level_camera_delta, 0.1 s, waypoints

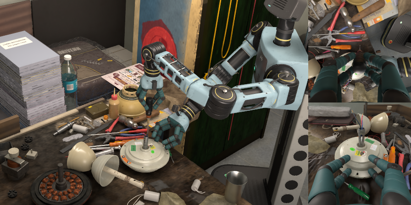R 105 1099 1447, -64 49 -59, -68 0 74, 40, tips 19 -28 131, 19 28 131, -19 28 131, -19 -28 131. L 52 989 1530, 0 100 -1, 97 1 26, 16, tips 19 16 131, 19 -17 131, -19 -16 131, -19 17 131. Camera 1172, 4 54 84, 100 -7 0

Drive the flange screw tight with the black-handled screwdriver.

R499506500501501499501t500500500i500501500m500501500r500495501 L499500500500500499489t500493500i500505500m500507500r500495500
